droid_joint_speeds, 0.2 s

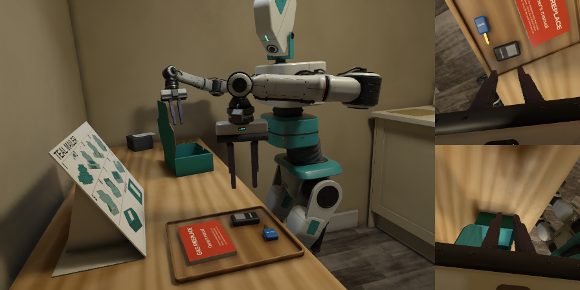R joints 83 53 -64 82 -78 102 -67, 500 -279 161, -5 34 -94, -99 -16 0, 24. L joints 98 85 -91 100 -88 96 -88, 388 489 102, -1 -1 -100, 98 -22 0, 44. Torso joints 358. Base. Camera 591 1208 393, -18 -95 -24, -98 20 -6

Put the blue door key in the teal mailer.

[0.00, 0.00, 0.00, -0.01, 0.01, 0.00, 0.02, 0.81, -0.11, 0.23, 0.08, -0.64, -0.11, -0.02, -0.29, 0.65, 0.000, 0.000, 0.000, 0.00]
